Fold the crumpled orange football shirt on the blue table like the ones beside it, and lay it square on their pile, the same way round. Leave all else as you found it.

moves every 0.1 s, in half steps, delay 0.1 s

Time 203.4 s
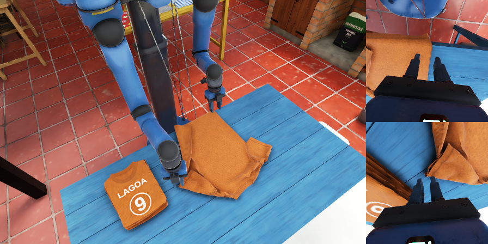C552 R480714334508599488599494513021e439681408 L527715437506599488590500543037e511680519

R501496504498472504500 L480500485500512500500
R503500508498468504500 L477500484501510502500
R506500508498466504503 L476500483501510502500
R508500512499466506500 L475500481500512500500
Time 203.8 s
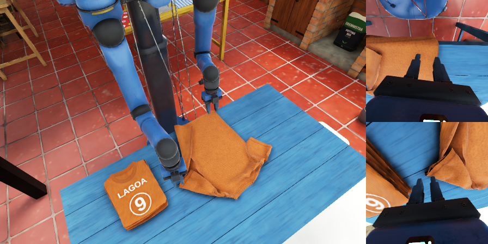C552 R480712335509599487595495531021e438681408 L523715434505599488594500535034e514681517

R509500513499466506500 L473500482500512500500
R510500515498466504500 L472500480500510500500
R511500517498466504504 L471500479500510500500
R511500517498468504500 L470500477499512503500
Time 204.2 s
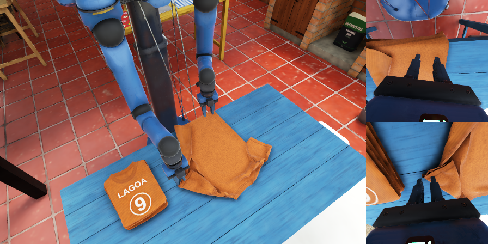C552 R482713338509599488583499555021e438681409 L517715429504599487596499527034e517682512

R514500517498468504500 L468500478499512503500
R515500519498466504500 L469500480500512500500
R514500520498466504500 L471500479500512500497
R514500520498468504500 L471500479501510502500
